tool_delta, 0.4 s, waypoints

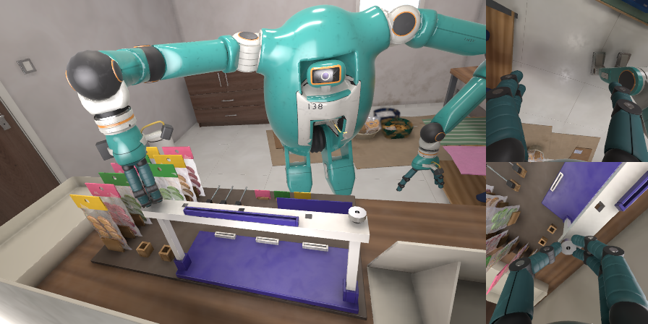R -238 277 388, -1 100 0, 41 0 -91, 13, tips 0 -16 145, 12 14 146, -12 15 147. L 590 709 785, 0 100 0, -100 0 2, 126, tips 0 75 145, 12 -74 147, -12 -74 147. Base. Camera 1298, -9 52 85, 98 18 0

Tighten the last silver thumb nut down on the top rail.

R501500500500500601487t500516493i500488495m500487495 L500500500
